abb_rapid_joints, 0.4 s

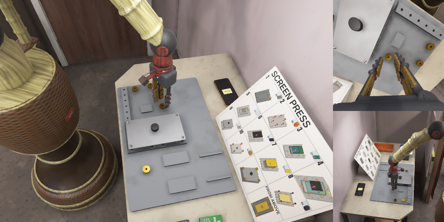R joints -10 20 33 91 0 35 -44, 582 103 59, 0 0 -100, -82 58 0, 36. Torso joints 231. Base. Camera 716 -440 779, -12 56 -82, 97 24 2
MoveAbsJ [-10.4,20.4,33.1,91.0,0.0,35.4,-44.3], vmax, fine, tool0;
g_MoveTo 35.5;
Set_torso [230.9];
Set_base [0.0,0.0,0.0];

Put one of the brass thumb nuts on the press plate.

MoveAbsJ [-10.4,20.9,33.3,90.8,0.1,35.0,-44.4], vmax, fine, tool0;
Set_base [0.1,0.0,0.0];
